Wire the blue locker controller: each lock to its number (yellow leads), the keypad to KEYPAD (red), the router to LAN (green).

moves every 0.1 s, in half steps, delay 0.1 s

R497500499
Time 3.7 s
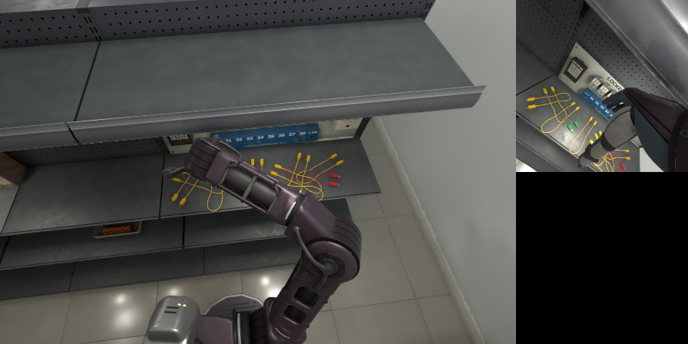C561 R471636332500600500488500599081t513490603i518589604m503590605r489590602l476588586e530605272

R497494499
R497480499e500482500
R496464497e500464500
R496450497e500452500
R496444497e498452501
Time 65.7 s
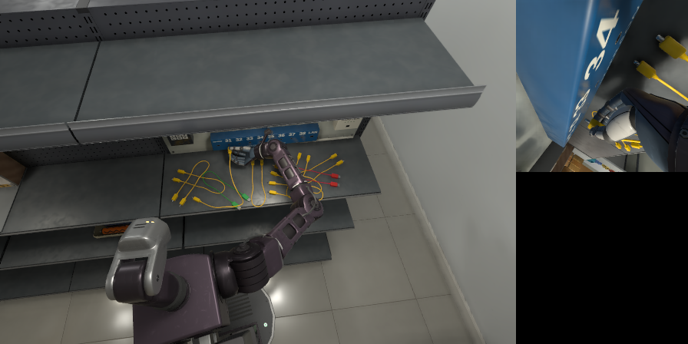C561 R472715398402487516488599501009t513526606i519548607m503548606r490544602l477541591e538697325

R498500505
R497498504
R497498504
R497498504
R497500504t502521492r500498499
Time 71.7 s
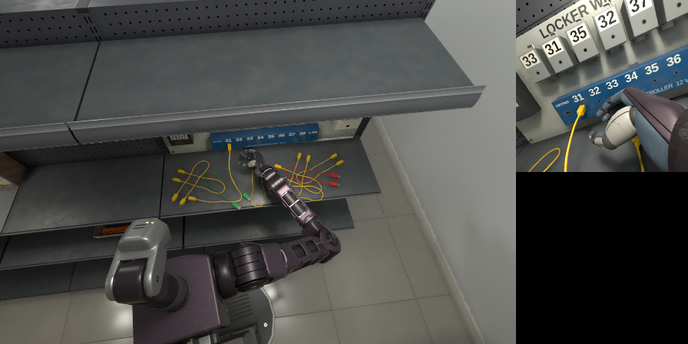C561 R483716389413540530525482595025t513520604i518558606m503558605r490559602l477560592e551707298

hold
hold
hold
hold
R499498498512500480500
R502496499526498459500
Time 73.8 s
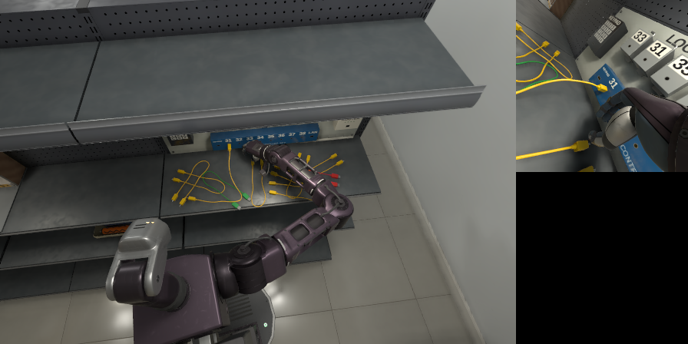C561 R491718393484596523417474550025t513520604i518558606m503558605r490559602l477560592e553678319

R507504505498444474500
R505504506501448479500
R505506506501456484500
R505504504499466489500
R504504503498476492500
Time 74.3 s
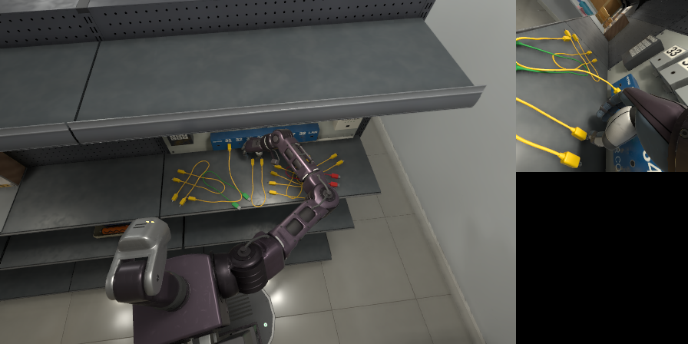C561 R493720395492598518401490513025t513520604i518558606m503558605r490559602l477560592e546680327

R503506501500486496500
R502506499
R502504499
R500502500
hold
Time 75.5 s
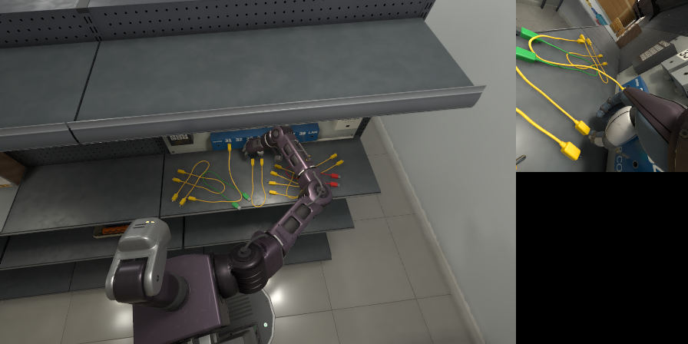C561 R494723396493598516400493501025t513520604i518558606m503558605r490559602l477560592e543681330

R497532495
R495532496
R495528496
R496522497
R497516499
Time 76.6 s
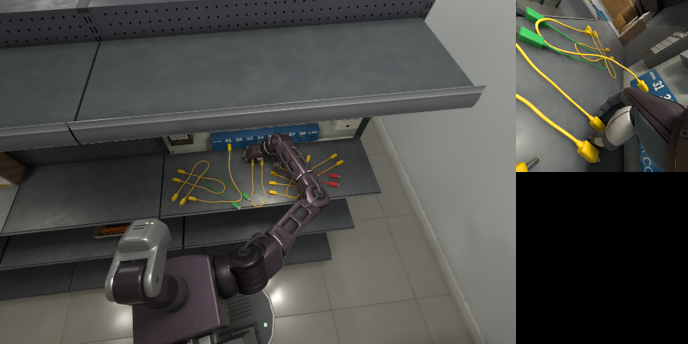C561 R493732395494598517400494502025t513521604i518558606m503558605r490559602l477560592e542685329

R497506499t500505500i500493500m500495500r500494500l500495500
Rt500506500i500493500m500495500r500494500l500495500
Rt500506500i500493500m500495500r500494500l500495500
Rt501506500i500493500m500495500r500494500l500495500
Rt501502499i500498499m500495500r500494499l500495500
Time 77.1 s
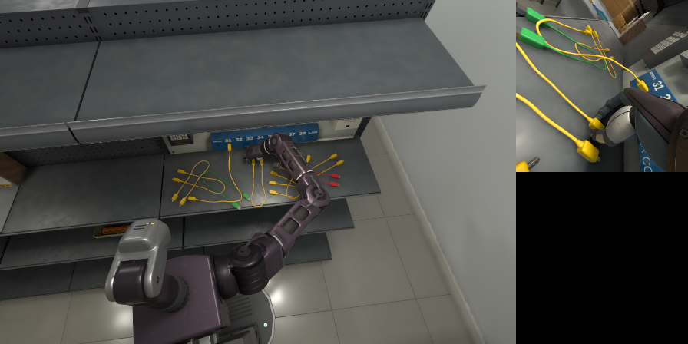C561 R493732395494598517400494502012t512525605i518549606m503551605r490549603l476552592e542685329

Rt501507498i500495498m500499499r500494500l501492500
Rt502514496i499491496m500498498
Rt503522493i499490496m500497498r500497500
Rt503523492i499490495
Ri500491496
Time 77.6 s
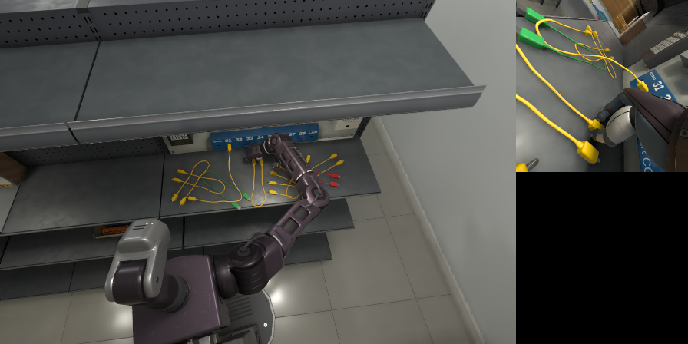C561 R493732395494598517400494502009t511525605i517545606m503548605r489542602l477543592e542685329

Ri500490496
Ri499490496
Ri499490496r500498499
hold
hold
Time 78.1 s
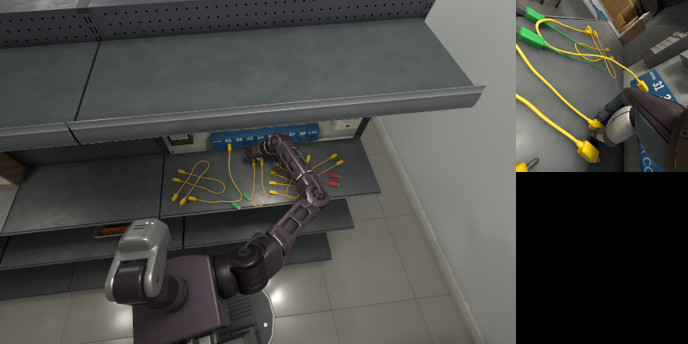C561 R493732395494598517400493502009t511525605i519545606m503548605r489541602l477543592e542685329

hold
R497500499
R497494499
R497484499
R498474496t504519494i498492496r501499500
R501474479498498501500t504516496i498493497m500497499r500501500
R503482462496494500500i499493496
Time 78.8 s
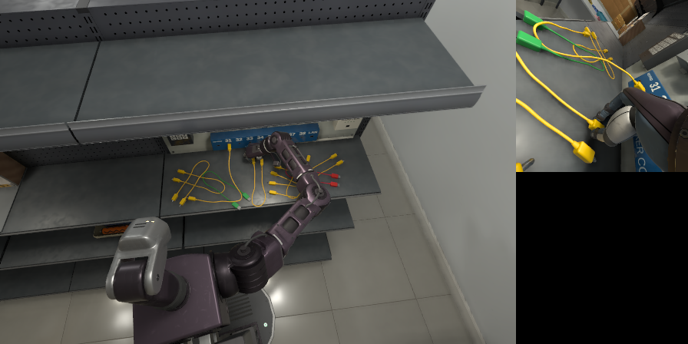C561 R493730395494598517400493502009t511525605i518545606m503549605r489540602l477543592e543684329

R504490442493490499500t504517495
R504492426492488497500r500499500e539478466
R506496411493484499500t503515495i499490496
R507498406496482502500t502516495i498488496m501496498
R508502408504480503500t502518494i498487495m501495497
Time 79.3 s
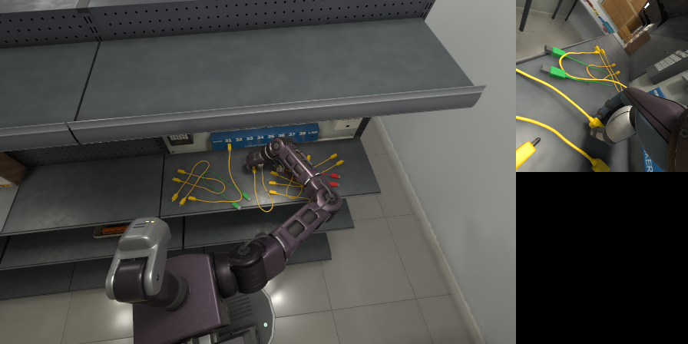C561 R495727378493599511401494492009t513527605i519548606m503549606r489540602l477543592e553679319

R508504415507478501500t502519493i498485494
R507508431507480501500
R504512451505486502500
R501516472504492503500t501516494i501487495m500497499r500501500
R500518491t501514496i501488496
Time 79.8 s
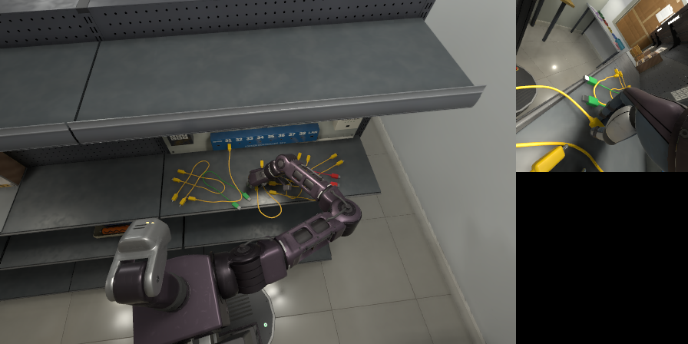C561 R497728362490598515403494477009t513527605i516548606m504549605r489540602l477543592e560674310

R497518499
R497514499t501511497i500491497m500498499
R497508499t500504499i500497499m500499500
Rt500499500i500501500m500501500r500501500l500501500
Rt500497500i499503500m500503500r500503500l500504500
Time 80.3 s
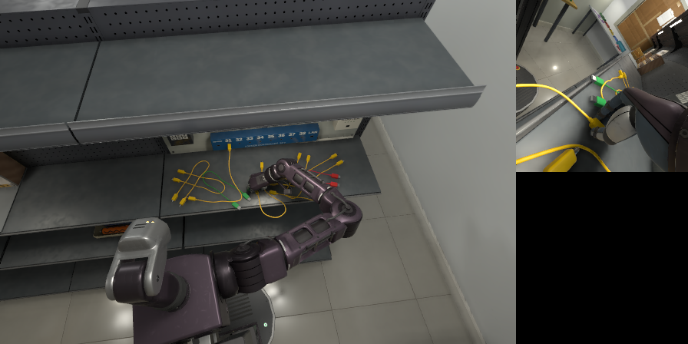C561 R497732361489598516403493476010t512526605i518548607m504550605r489541602l477543592e560674310

Rt501495500i499505500m500505500r500505500l500505500
Rt501491500i499513499m500509500r500517501l500515500
Rt501491500i500512498m500506500r500515500
Rt501491500i501506499r500511500l499510500
Ri501499500r500504500l500505500
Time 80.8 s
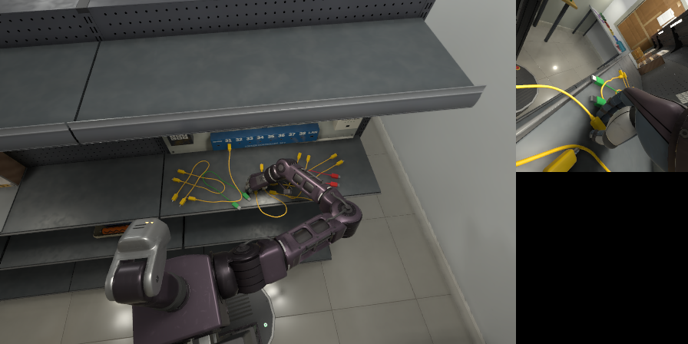C561 R497732361489598516403493476025t512521604i517559606m504558605r489554602l477556592e560674310

Rl500502500
hold
Rt501497500
hold
Rt501498501
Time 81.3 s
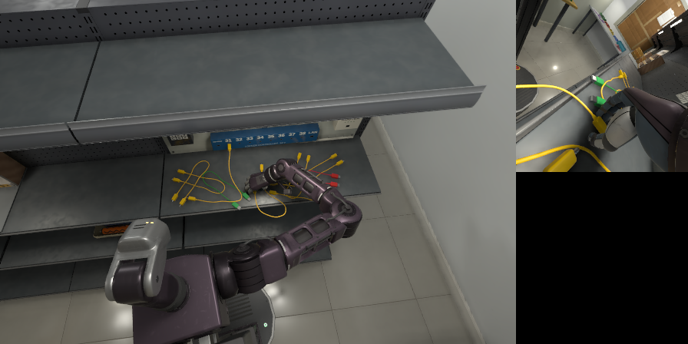C561 R497732361489598516403493476029t512517604i518558606m504558605r489558602l477560592e560674310

Rt501499501
hold
Rt502500501
hold
hold
Rt502500500
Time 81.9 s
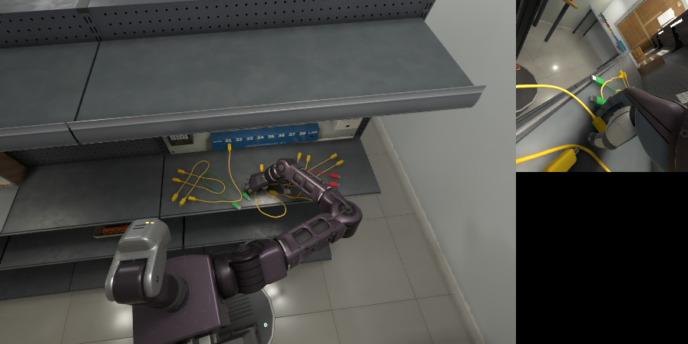C561 R497732361489598516403493476028t512518605i518558606m504558605r489558602l477560592e560674310

hold
R497498499t502501500
R497488499
R497474499
R497462499t499502500
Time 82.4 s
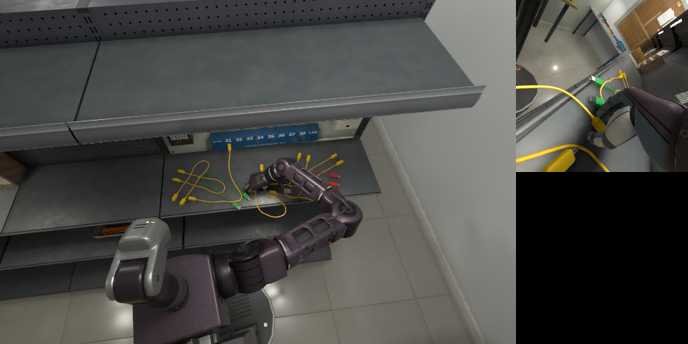C561 R497731361489598515403493476027t514519605i518558606m504558605r489558602l477560592e560674310

R486460498497502499500
R467468497491506500500
R440480497484514499500
R414492495479522499500
R393500495475528500500e461536550
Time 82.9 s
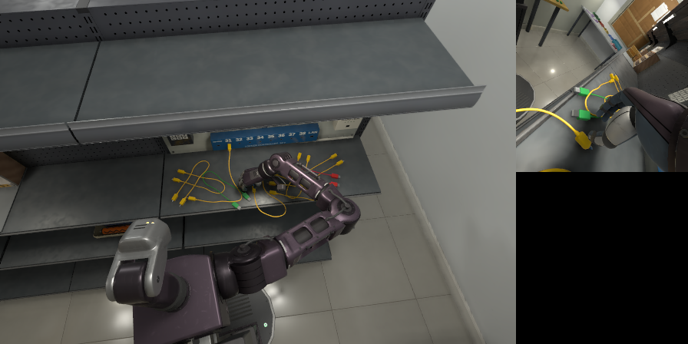C561 R487723360491599507401492486025t513520605i518558606m504558605r489558602l477560592e557676314

R384504493475530500500
R381502492477530499500
R384500490478532498500
R384498490479532499500
R383494491482534500500
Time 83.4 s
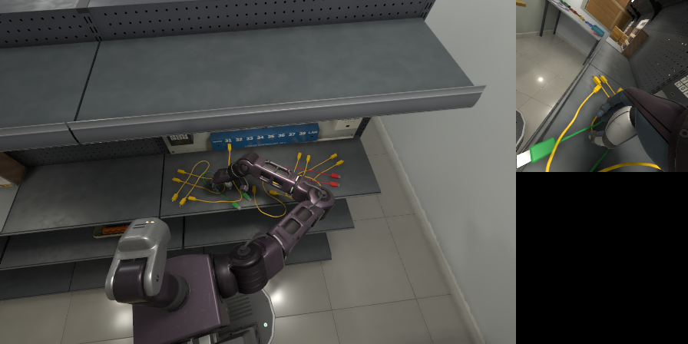C561 R461724358492599491401493511025t513520605i518558606m504558605r489558602l477560592e545684326

R384492490485534501500
R386488489488536502500
R398488490489534506500
R417490491492528506500
R442494492494520505500e461510516
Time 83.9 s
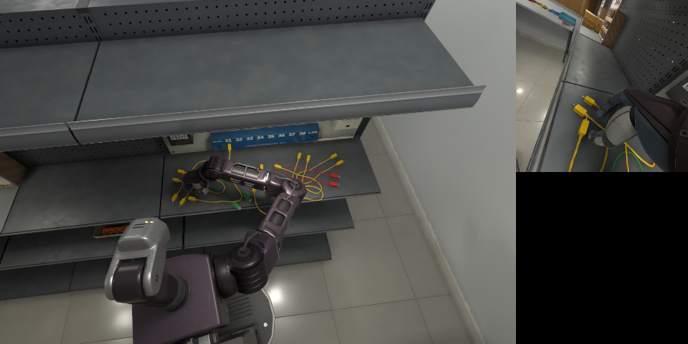C561 R431721355485597481409494541025t513520605i518558606m504558605r489558602l477560592e523692338

R462498493496512505500
R478502496497508504500
R487504496
R491504496
hold
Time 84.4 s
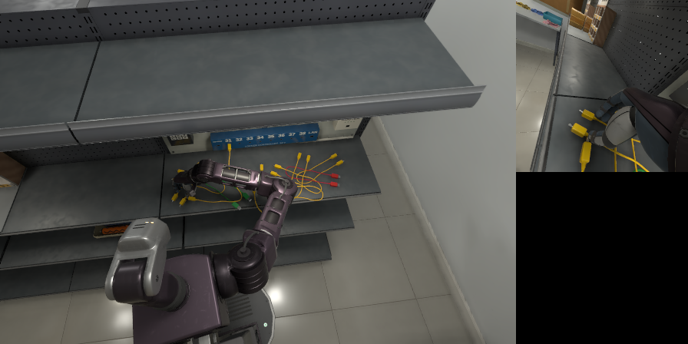C561 R425722354482596480412493547025t513520605i518558606m504558605r489558602l477560592e519694340

R498502496
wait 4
R497500499
hold
hold
hold
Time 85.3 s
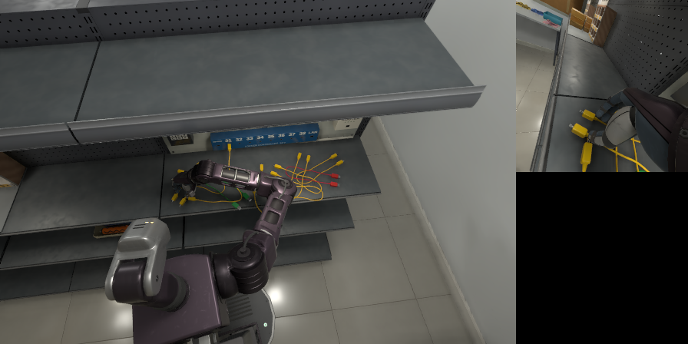C561 R425722354482596480412493547025t513520605i518558606m504558605r489558602l477560592e519694340

R497510490502498499500
R496520484
R495528478500496500500
R496528479500496500500
R495526482
R494522485500498500500
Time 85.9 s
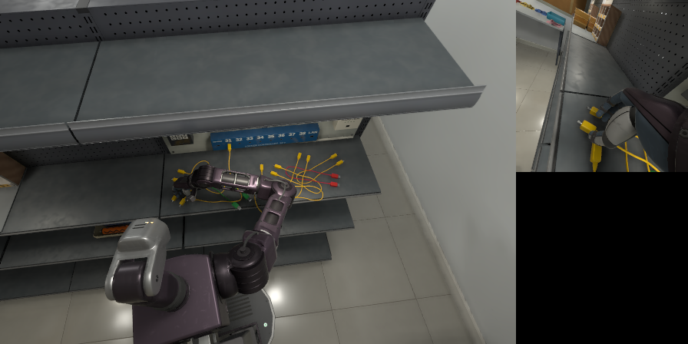C561 R425728351482596480411493545025t513520605i518558606m504558605r489558602l477560592e519697338

R496520488
R496516493
R495510496
R496506497t500506500i500493500m500495500r500495500l500495500
R496502497
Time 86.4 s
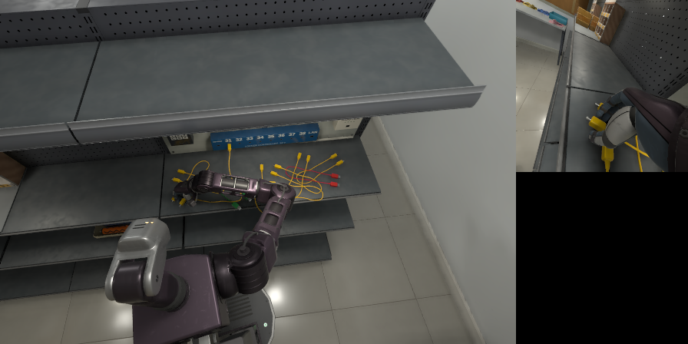C561 R424732349483596480410493544025t513520605i518558606m504558605r489558602l477560592e518699337

Ri500493500m500495500r500495500l500495500
R496502497t500505500i500493500m500495500r500495500l500495500
R497502499t499505500i500493500m500495500r500495500l500495500
R497502499t499501500i500497499m500495500r500495500l500494500
Rt500503499i500495499m500499500r500493500l500493500
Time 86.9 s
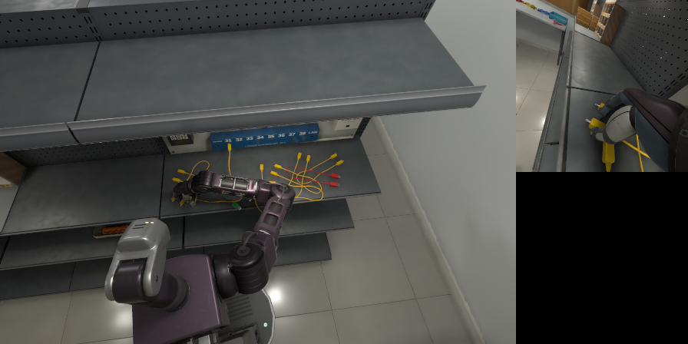C561 R424732349482596480410493544011t513526605i518549607m504551606r489551602l477552592e518699337

Rt501511497i499492498m500498499r500493500l500493500
Rt502518494i499489496m500497498r500496500
Rt502522492i499487495m500495498
Ri499486495m500495498r501497499
hold
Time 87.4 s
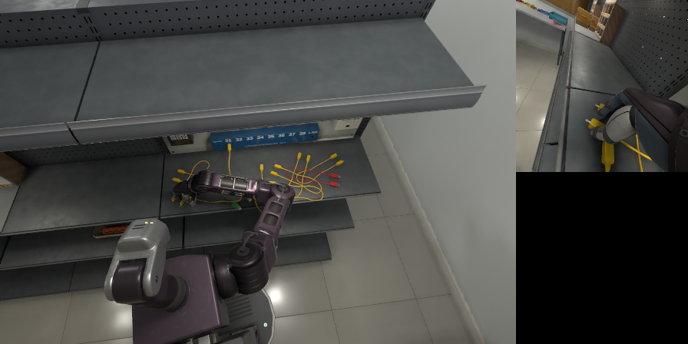C561 R423732349482596480410493544009t513527605i518548606m504550605r489546603l476544592e518699337

Rl500499500
hold
R498500496t502523491i498485494m500494497
R498496496t502524491i498484494
R498486496
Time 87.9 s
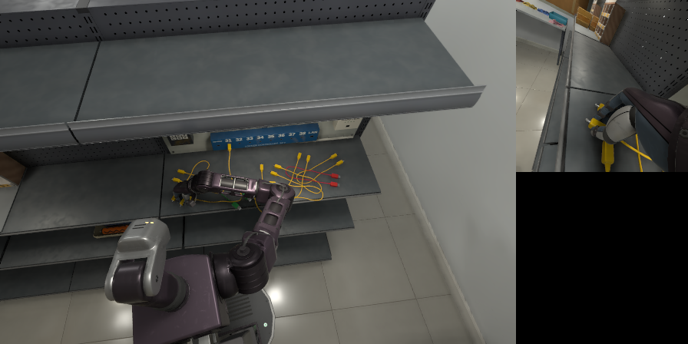C561 R424732349483596480410493544009t513527605i517548607m503549605r490545602l476543592e518699337

R499476498r500497499
R504466498497500499500
R514458497491502500500
R530454498479508502500
R548456502462516504500
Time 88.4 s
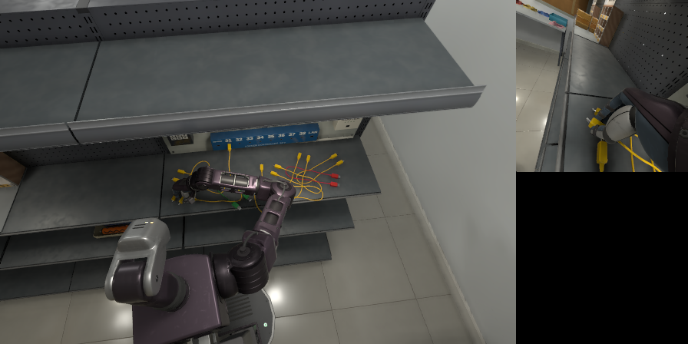C561 R426724349482595476411495545008t514528605i516549607m503549605r490544602l476543592e521695338

R558460504450522503500
R563466508445524502500
R561474509444524500500
R558480512444526500500
R559484514444528497500
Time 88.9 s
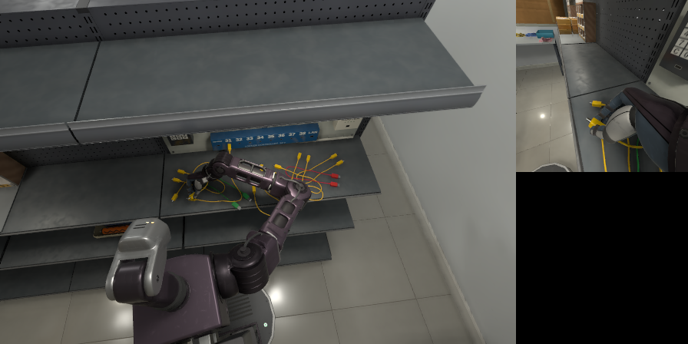C561 R439716350473579445420514558008t514528605i516549607m503549605r490544602l476543592e530691335

R558486517446530496500
R557490518447532494500
R555492519449534493500
R553496520452536494500
R551498521454538494500
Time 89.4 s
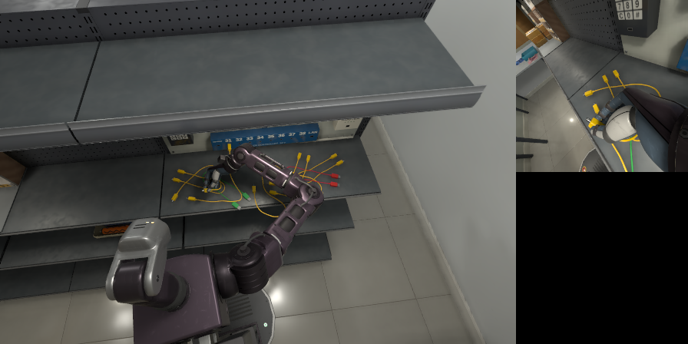C561 R455711354455545423441549564008t514528605i516549607m503549605r490544602l476543592e541688329

R550498522454540494500
R548500522454540494500e531480477
R544502524455542496500
R543502527457542495500
R542504528457544495500
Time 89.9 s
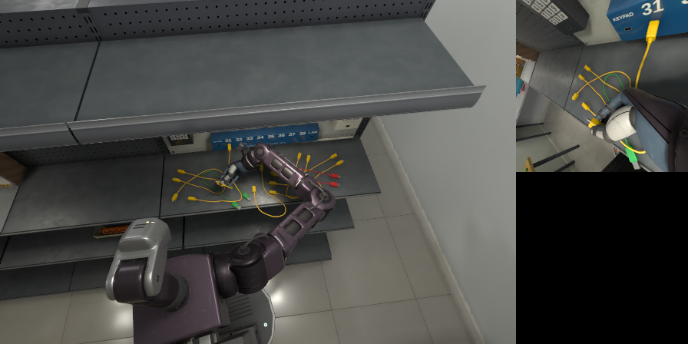C561 R466710361430518431465576555008t514528605i516549607m503549605r490544602l476543592e548684324

R540504529458544497500
R536506531459546499500
R534506532462546500500
R533506533460548501500
R529506534461548502500
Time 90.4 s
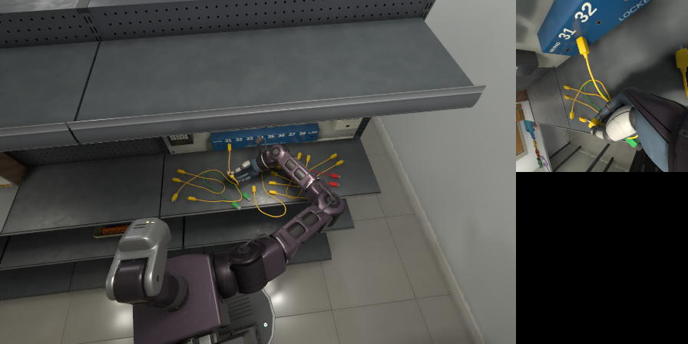C561 R476711370408499461484593534008t514528605i516549607m503549605r490544602l476543592e553682319

R527508538461548502500
R526510541462548504500
R521510541466544504500
R516508539471538504500
R509506531478528505500
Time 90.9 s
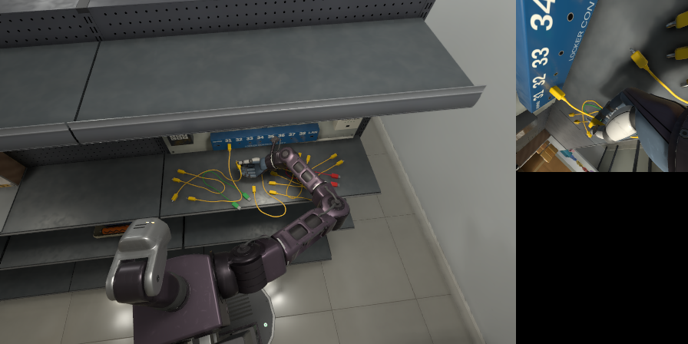C561 R482713382401490503490599507008t514528605i516549607m503549605r490544602l476543592e554681317

R504504525486518503500
R500504518494510501500
R499502512
R498500505
R499498503500500500500
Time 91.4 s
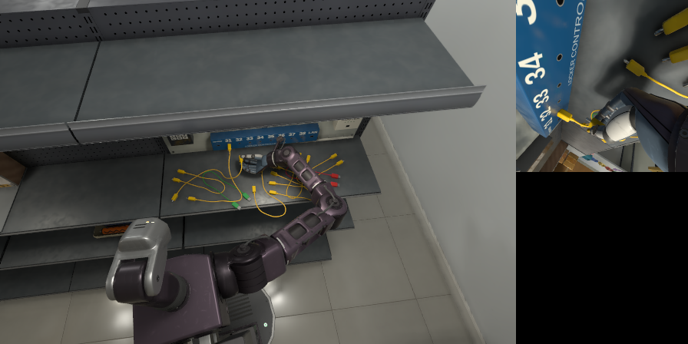C561 R484714388402488515488599499008t514528605i516549607m503549605r490544602l476543592e553682318

hold
hold
hold
R497500499
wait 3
R496500513504502500500
R493502531510504502500
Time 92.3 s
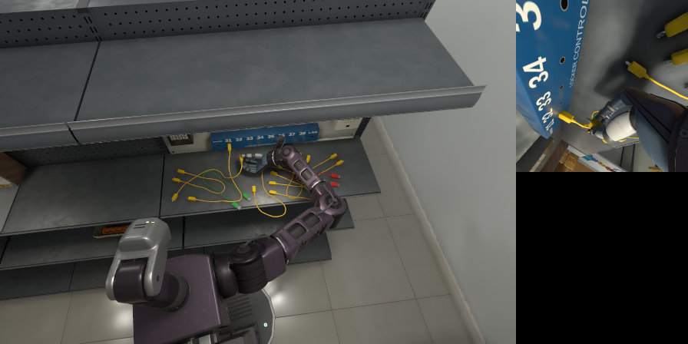C561 R484714389402488516488599500008t514528605i516549607m503549605r490544602l476543592e552682319

R492502540510504502500
R493502538507504501500
R494500532
R495498525
R496498518502502499500
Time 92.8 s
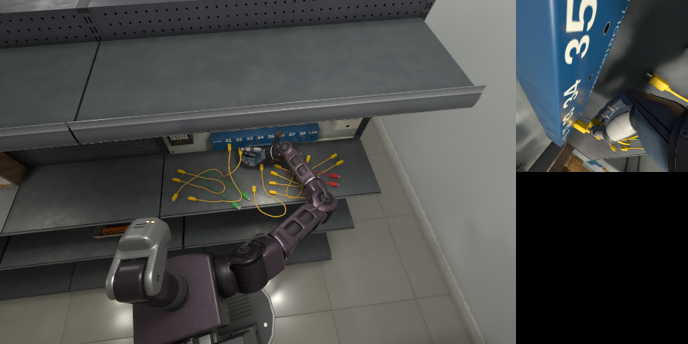C561 R482715398402486517487599506008t514528605i516549607m503549605r490544602l476543592e546686324

R497498511
R497500508
R498498505
R497498504
R497498504
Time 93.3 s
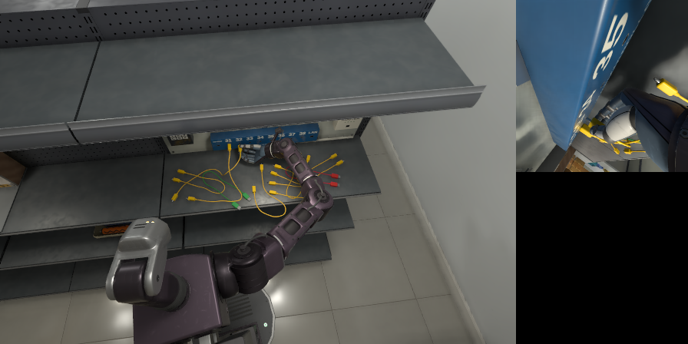C561 R482715401403486518487599506008t514528605i516549607m503549605r490544602l476543592e545686326

R497500504
R497500504
R498498505
hold
hold
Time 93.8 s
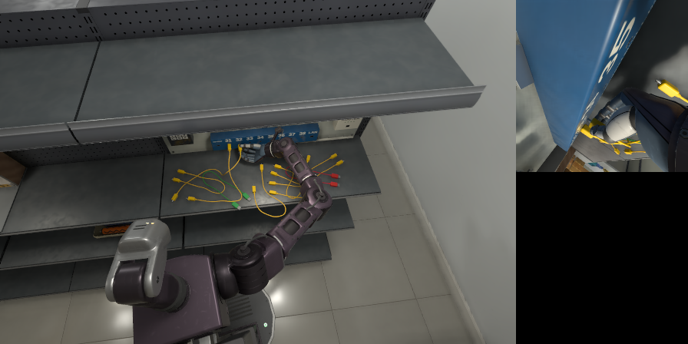C561 R482715402402487517487599506008t514528605i516549607m503549605r490544602l476543592e544687327

R496500505
hold
hold
R497498506t502528488i500480492m501493497r500497499l500499500
R495496512t504537480i500475488m501490496r501496498
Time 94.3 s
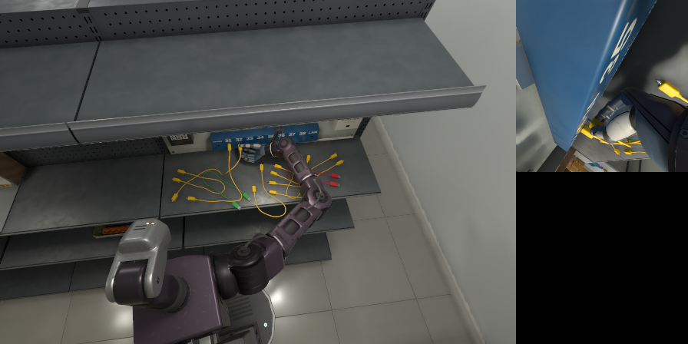C561 R482715402402487517487599506008t513528605i517549607m503549605r490544602l476543592e543687327

R494496514t505538478i499474487m501489495r501495498
R494496514
R493496513t505538478
hold
hold
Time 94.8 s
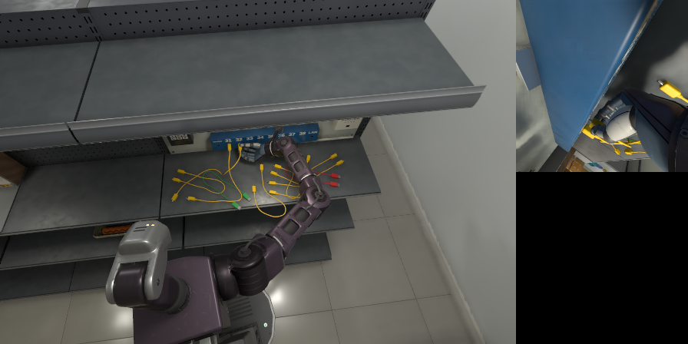C561 R482715402402487517488599506007t513529605i517549607m504549605r490544602l476542592e542687328

R494496514
R493496517
R492494520
R492494520
hold
R492496520501502502500
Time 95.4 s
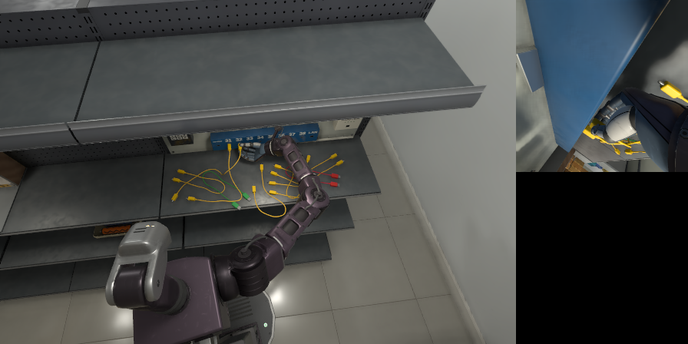C561 R482715403402487517488599506007t513529605i517549607m504549605r490544602l476542592e541687329

hold
hold
hold
hold
R495496507
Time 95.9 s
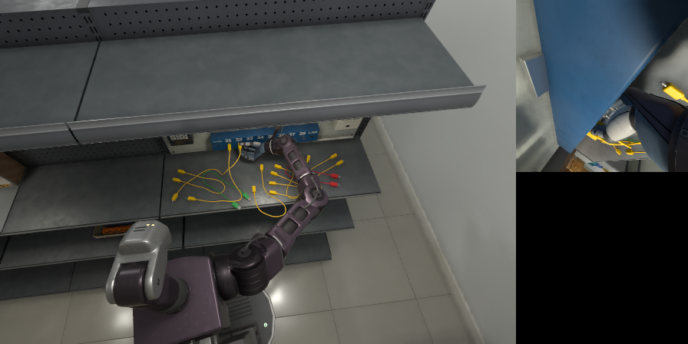C561 R482715404402487517487599506007t513529605i517549607m504549605r490544602l476542592e541687329

R496498502t505537480i498473488
R497498499t503528487i499481492m500493497r500499499l499504500
R498498496t500508496i500496497m500502499r500507500l499510501
R496498497t499494499i500510499m500508500r499512501l500516500
R496500497t498491500i500509498m500509500r500510500e503494501
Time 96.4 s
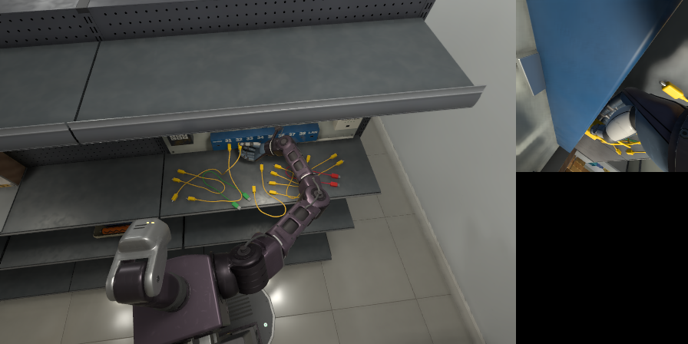C561 R482715403403486518487599506010t514529604i518551607m504551605r490547602l475548593e542687328

Rt498490500i499508498m500508500r500509500
R500498496t499494500i499503499m500503500l501505499
Rt500498500
R500498496t500501500
R507500492
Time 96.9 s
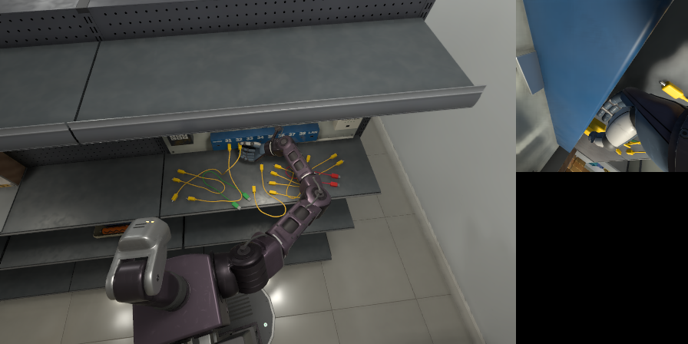C561 R482715403403486518487599506027t512519604i517559605m504559605r489559603l477560591e543686328

R519502488
R530502480
R537504472501500497500
R535504468502500487500
R529502469504500473500
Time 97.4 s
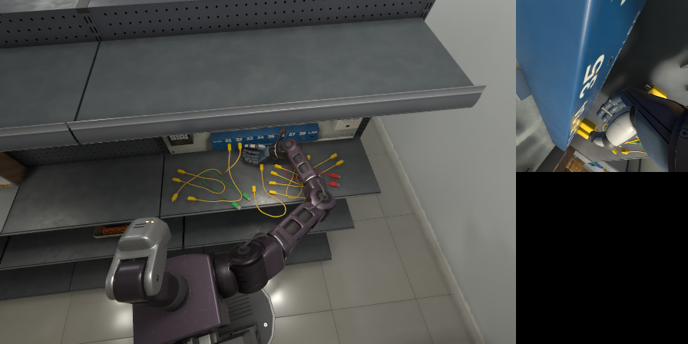C561 R487715400402487518488599506025t512521604i517559605m504558605r489559603l477561591e547685324

R518500477505500457500
R509498482505498445500
R502496486506494443500
R500496487506488443500
R500494487507482444500
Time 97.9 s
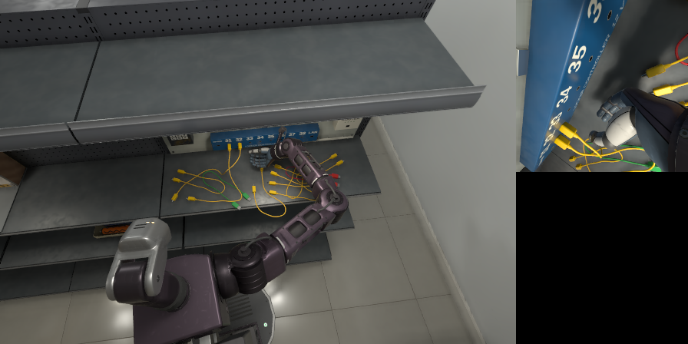C561 R492717394404522516524596511025t512521604i517559605m504558605r489559603l477561591e553676321

R498492488508476446500
R497492486512470449500
R493490483514466452500
R494490480515464456500e493476513
R492490480520462460500e499466507
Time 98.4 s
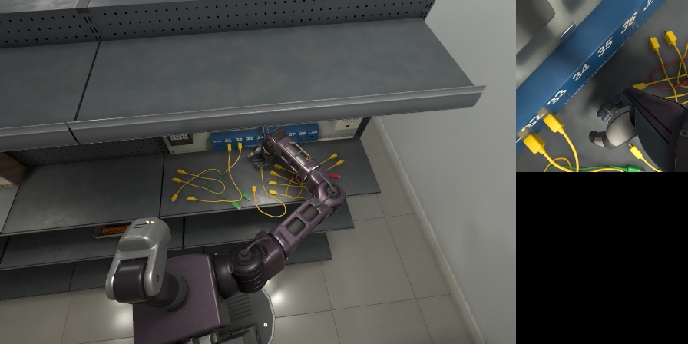C561 R493717391422562501560575529025t512521604i517559605m504558605r489559603l477561591e550672325

R492488477522458464500e504468500
R493488474523458466500e505474497
R492486472526458468500e511480490
R491486469529458469500e511488487
R491486466530458471500e518494479
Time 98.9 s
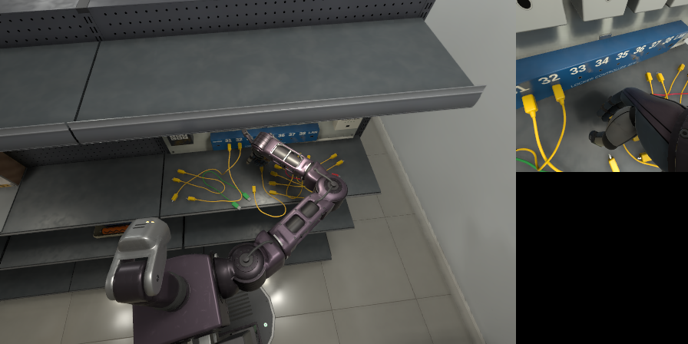C561 R492714384449586493561542567025t512521604i517559605m504558605r489559603l477561591e551665325

R492484463531458473500
R493482461534460474500
R491482457534462474500
R492482459531466477500
R493484465525472483500
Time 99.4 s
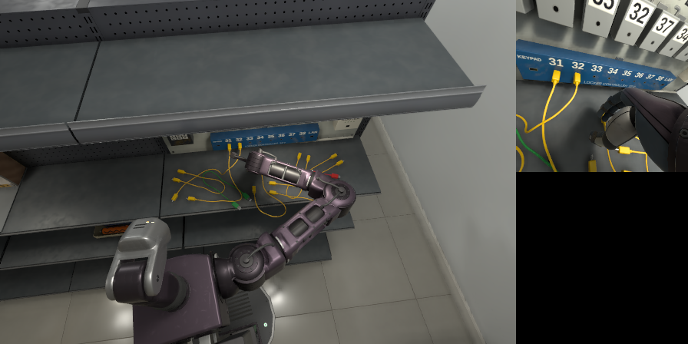C561 R492711376470595504542509590025t512521604i517559605m504558605r489559603l477561591e555664320

R493488474517482489500
R496492484509492495500
hold
R498500496500498500500
R497500499
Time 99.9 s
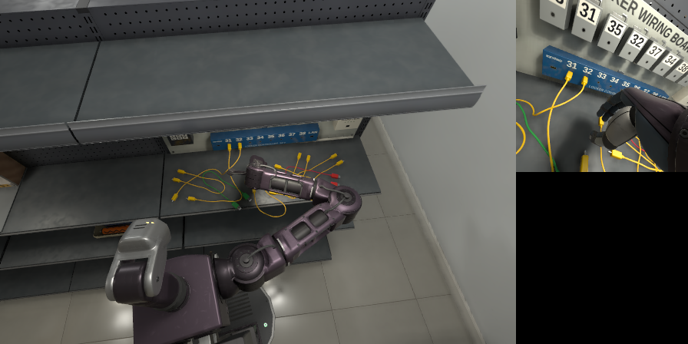C561 R491708371477596513528493596025t512521604i517559605m504558605r489559603l477561591e558664316

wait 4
R497500499
hold
hold
B500503500
B501511500
B503523500
